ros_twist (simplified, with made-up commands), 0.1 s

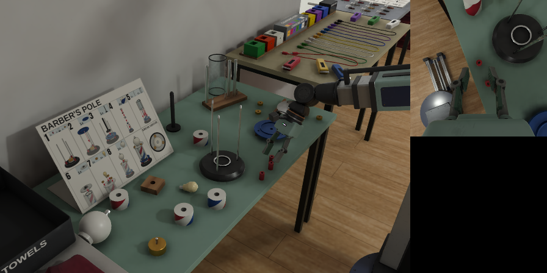R 229 -534 93, 52 -19 -83, -34 -94 0, 40. Base. Camera 1225 -81 893, -67 -49 -56, -59 80 0

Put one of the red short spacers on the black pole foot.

twist: {linear: {x: 0.010, y: -0.003, z: -0.008}, angular: {x: 0.00, y: 0.00, z: 0.00}}
gripper: {position: 0.040}
cmd_vel: {linear: {x: 0.000, y: 0.000}, angular: {z: 0.00}}
